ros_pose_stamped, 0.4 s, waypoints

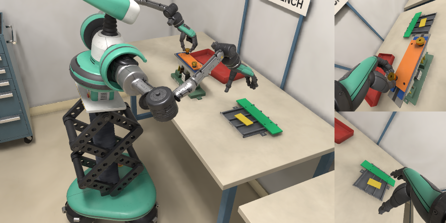R 494 -401 1070, 1 0 -100, 100 0 1, 96, tips 15 -12 123, 21 106 124, 4 106 125, -13 107 122, -28 104 102. L 489 72 1044, -1 0 -100, -82 57 1, 20, tips 14 -29 124, 24 -65 125, 6 -64 125, -10 -41 57, -22 -42 52. Base. Camera -255 -1315 1750, 34 74 -58, 92 -40 2
right_pose: {position: {x: 0.4943, y: -0.4010, z: 1.0698}, orientation: {x: 0.707, y: 0.708, z: 0.003, w: 0.003}}
right_gripper: {position: 0.0960}
right_thumb: {thumb_x: 0.0149, thumb_y: -0.0120, thumb_z: 0.1231}
right_index: {index_x: 0.0211, index_y: 0.1056, index_z: 0.1242}
right_middle: {middle_x: 0.0039, middle_y: 0.1063, middle_z: 0.1253}
right_ring: {ring_x: -0.0125, ring_y: 0.1067, ring_z: 0.1216}
right_little: {little_x: -0.0282, little_y: 0.1044, little_z: 0.1022}
left_pose: {position: {x: 0.4892, y: 0.0723, z: 1.0439}, orientation: {x: 0.465, y: -0.885, z: -0.003, w: 0.005}}
left_gripper: {position: 0.0199}
left_thumb: {thumb_x: 0.0141, thumb_y: -0.0294, thumb_z: 0.1243}
left_index: {index_x: 0.0239, index_y: -0.0648, index_z: 0.1248}
left_middle: {middle_x: 0.0063, middle_y: -0.0640, middle_z: 0.1250}
left_ring: {ring_x: -0.0097, ring_y: -0.0411, ring_z: 0.0571}
left_little: {little_x: -0.0217, little_y: -0.0416, little_z: 0.0516}
base: {forward: 0.0000, left: 0.0000, turn_left: 0.000}

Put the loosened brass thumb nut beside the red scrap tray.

right_pose: {position: {x: 0.4943, y: -0.4014, z: 1.0695}, orientation: {x: 0.707, y: 0.708, z: 0.003, w: 0.003}}
left_pose: {position: {x: 0.4897, y: 0.0715, z: 1.0448}, orientation: {x: 0.794, y: -0.607, z: -0.001, w: 0.001}}
left_gripper: {position: 0.0052}
left_thumb: {thumb_x: 0.0173, thumb_y: -0.0427, thumb_z: 0.1209}
left_index: {index_x: 0.0229, index_y: -0.0591, index_z: 0.1232}
left_middle: {middle_x: 0.0061, middle_y: -0.0580, middle_z: 0.1230}
left_ring: {ring_x: -0.0102, ring_y: -0.0419, ring_z: 0.0561}
left_little: {little_x: -0.0214, little_y: -0.0420, little_z: 0.0507}
